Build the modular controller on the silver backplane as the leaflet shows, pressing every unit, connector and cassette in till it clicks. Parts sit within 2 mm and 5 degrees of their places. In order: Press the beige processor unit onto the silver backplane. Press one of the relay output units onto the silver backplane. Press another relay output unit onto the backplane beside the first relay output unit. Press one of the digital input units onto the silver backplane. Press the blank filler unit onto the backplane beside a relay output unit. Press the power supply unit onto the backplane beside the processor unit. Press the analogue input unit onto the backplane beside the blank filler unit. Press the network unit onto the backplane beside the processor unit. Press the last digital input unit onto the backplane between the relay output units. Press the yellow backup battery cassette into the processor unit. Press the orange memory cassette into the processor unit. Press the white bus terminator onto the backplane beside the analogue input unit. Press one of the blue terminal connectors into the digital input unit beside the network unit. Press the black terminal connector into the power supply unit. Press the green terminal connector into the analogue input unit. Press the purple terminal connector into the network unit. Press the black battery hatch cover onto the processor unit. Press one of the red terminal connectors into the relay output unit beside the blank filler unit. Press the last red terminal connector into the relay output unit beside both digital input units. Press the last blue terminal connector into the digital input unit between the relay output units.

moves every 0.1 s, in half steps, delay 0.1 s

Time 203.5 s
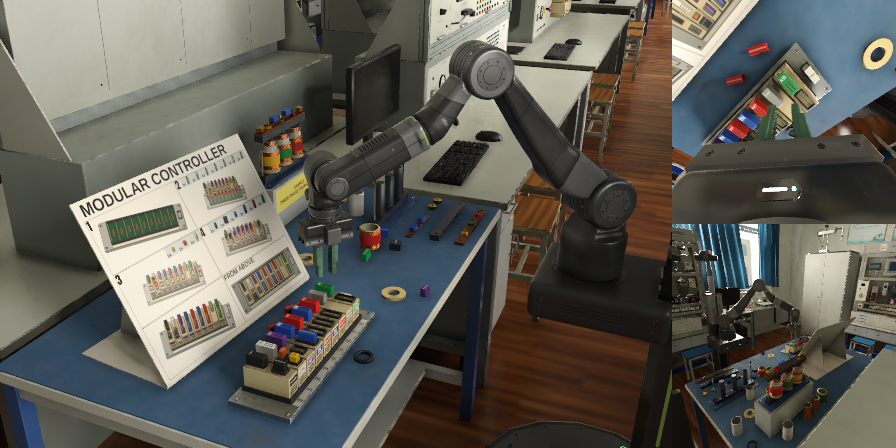C524 R492690602500600500589500545020e570581607

R540500628500534500500
R538498628500534500500
R538498626500534498500
R540500627502534499500
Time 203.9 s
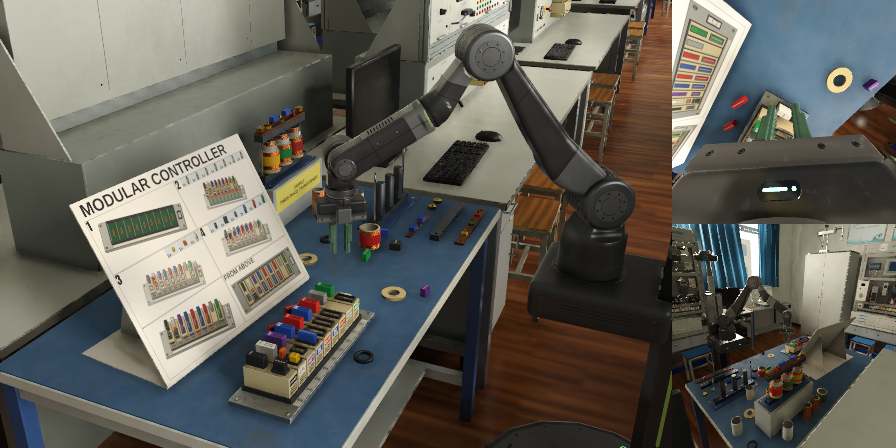C524 R501690632500600499598501518020e573575620

R540500627502534500500
R538498626502534500500
R540500627500534500503
R538508626500534500500
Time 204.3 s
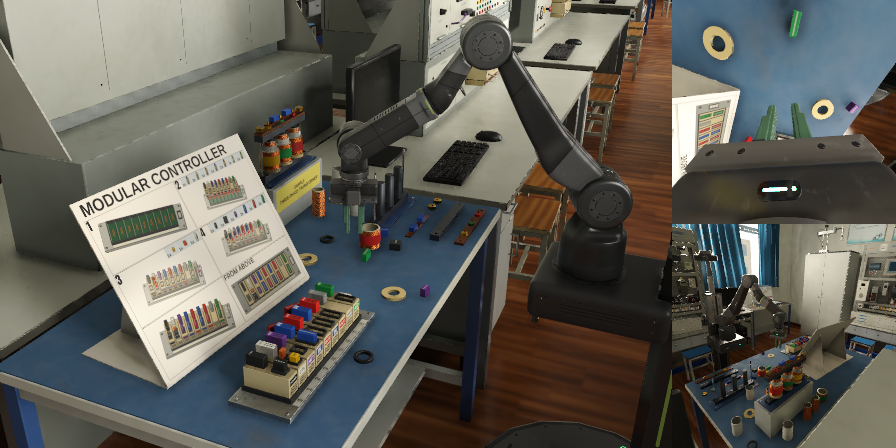C524 R509691659500600500600500493020e576572634

R537518622500534500500
R529550595502530500500
R518578562502526500500
R510572529
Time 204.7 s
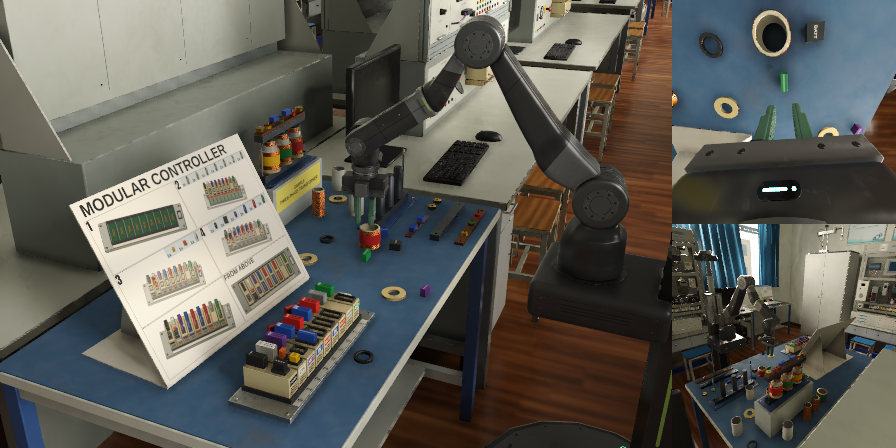C524 R516696681499600499596500471023e576575647

R504546509502504500500
R502522499
R503510497
R500502498500500500500
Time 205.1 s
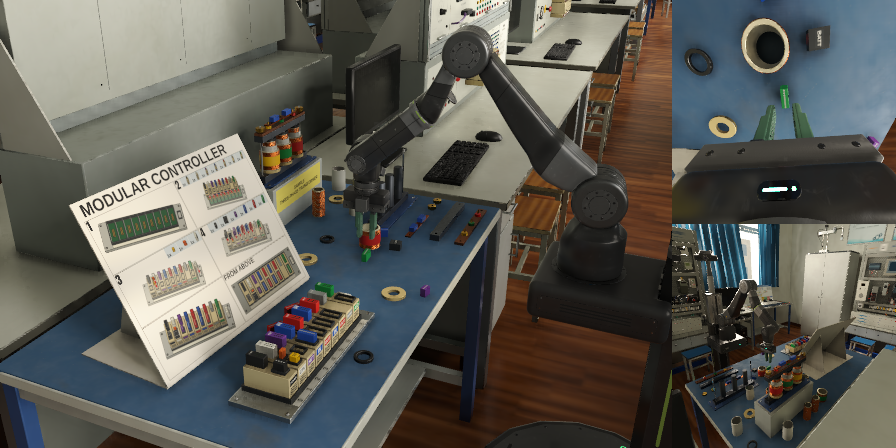C524 R517708684500600500594500465023e570581651

hold
hold
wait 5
R502508499
R502520499
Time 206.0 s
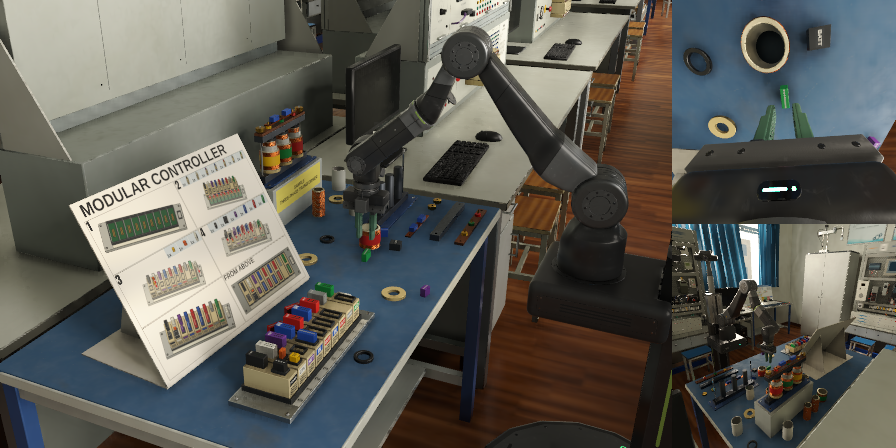C524 R517708684500600500594500465023e570581651

R502534499
R504540499
R504538499
R504530501
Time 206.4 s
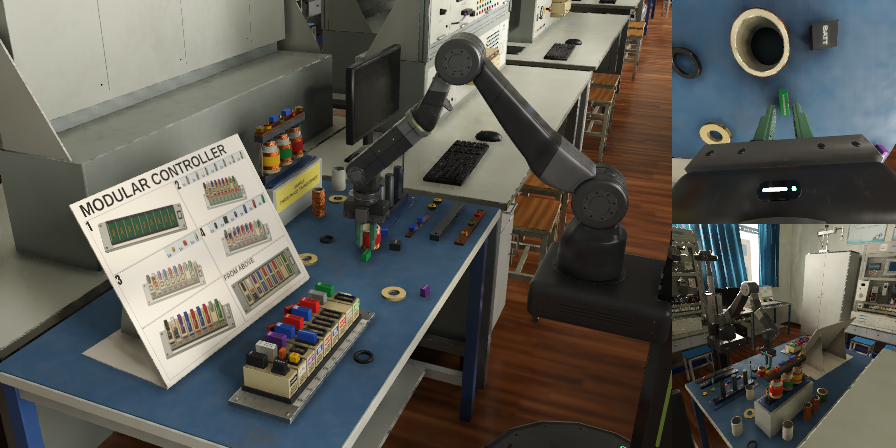C524 R517716684500600500594500465023e567584651

R502524500
R502520500
R500512498
hold
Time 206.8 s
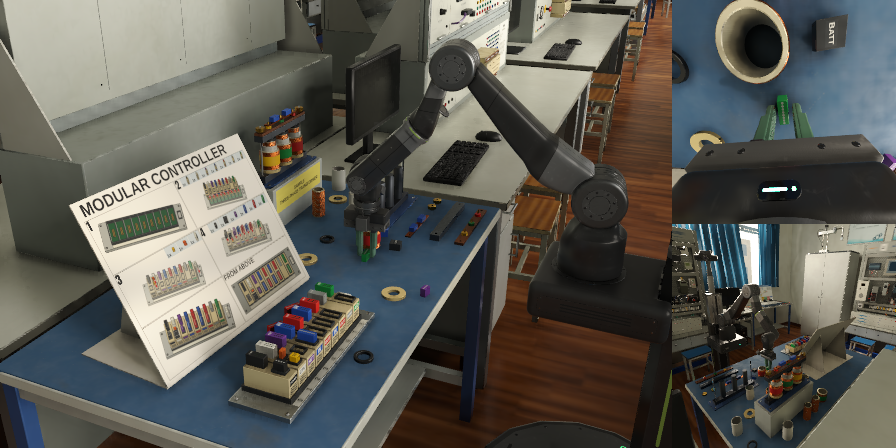C524 R517721684500600500594500465023e564588653

hold
R502498500500498500476
hold
R502500500500500500500
hold
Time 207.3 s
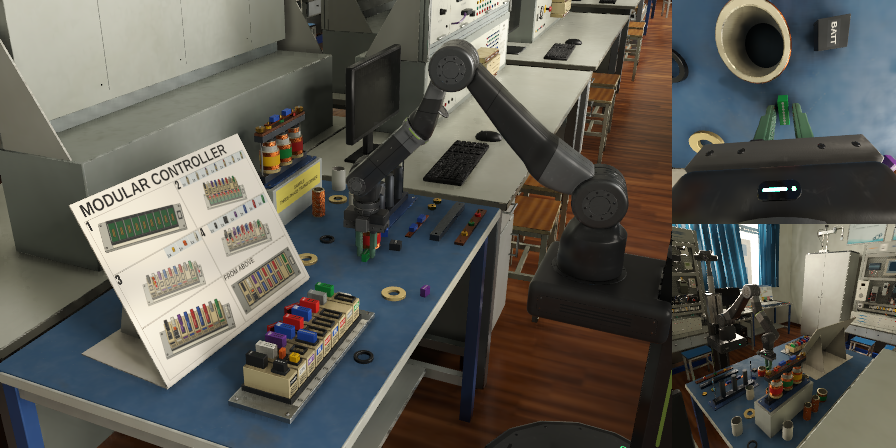C524 R517721684500600500594500466023e564588653

hold
hold
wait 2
R502482500
R502462500
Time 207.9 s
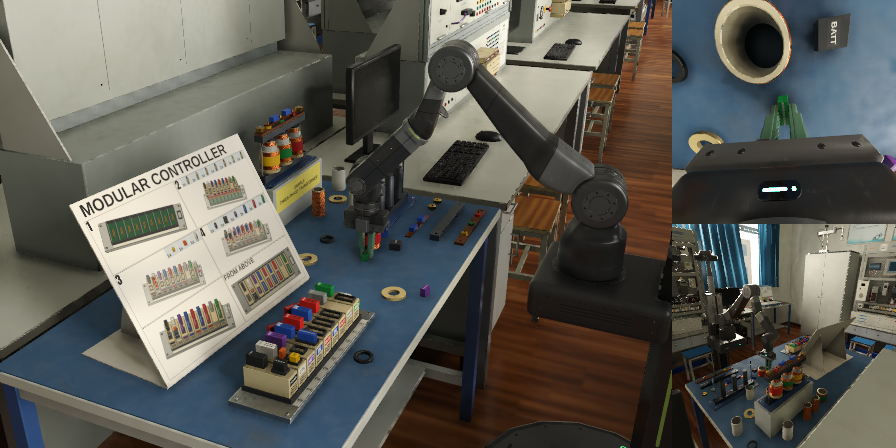C524 R517721684500600500594500466012e564588653

R502430499
R503406497500498500500
R498388489500488500500
R498388475500476500500
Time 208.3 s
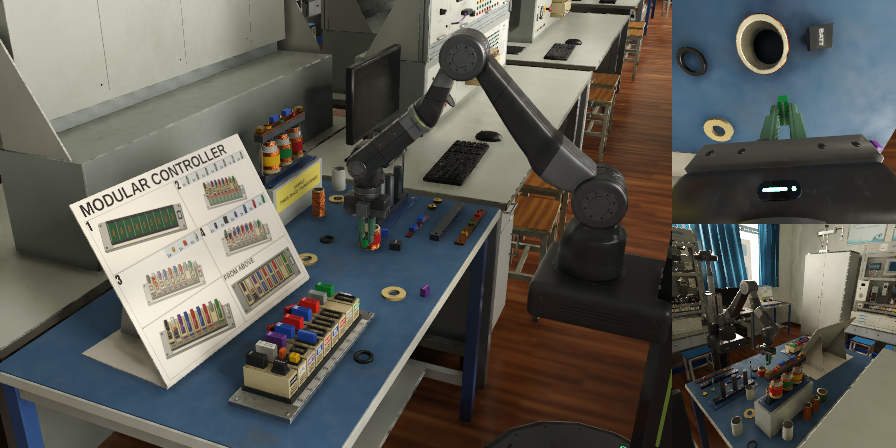C524 R517708684500600500594501466012e570580650

R492414439500460500500
R487448405500446498500
R482478385500440498500
R481494380500440500500
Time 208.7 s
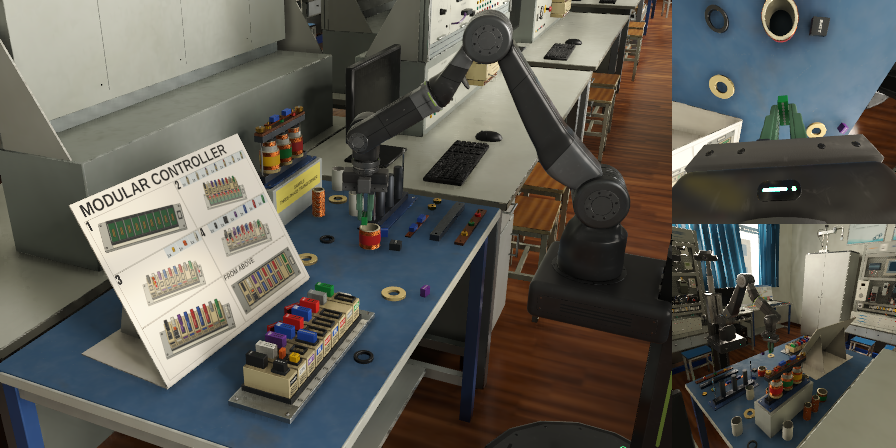C524 R515690672500600501600500494012e579571641

R481504379498440500500
R481506379498440500500
R481508380498442500500
R483512381500442500500
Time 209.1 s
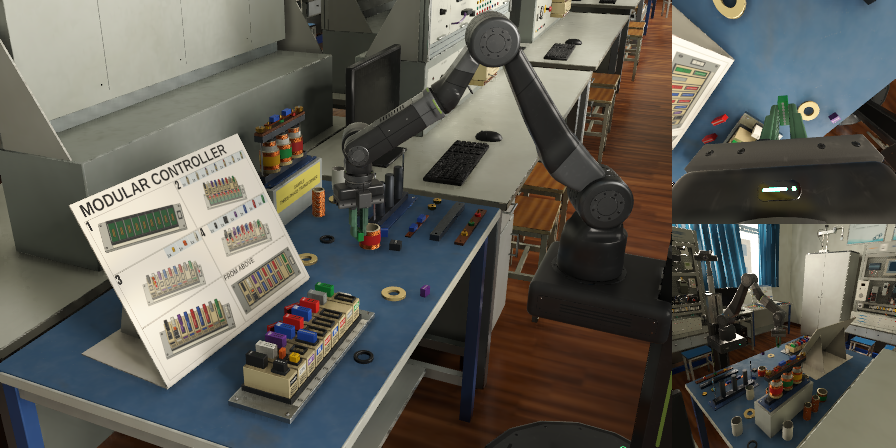C524 R510690646500600501593500538012e578570629

R483516381500440502500
R483518381498440501500
R485520390498444500500
R486520402500450500500
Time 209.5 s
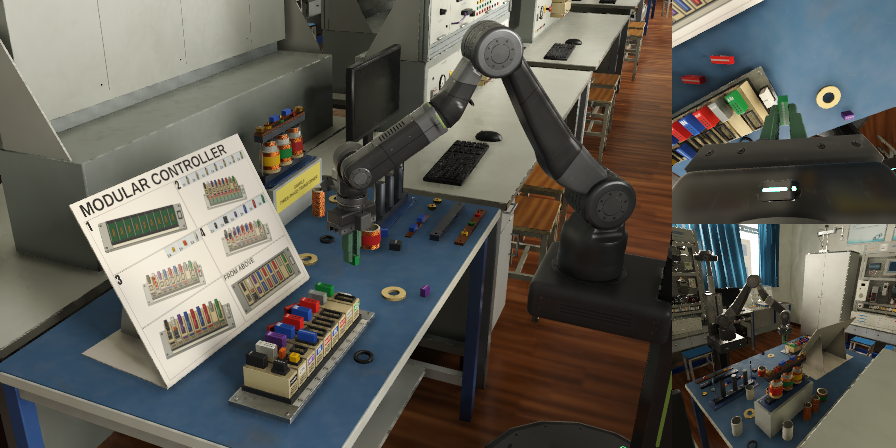C524 R506693620500600500567500574012e576573616

R490514430500464500500
R496508458498478501500
R498504481498490501500
R502502492500496500500
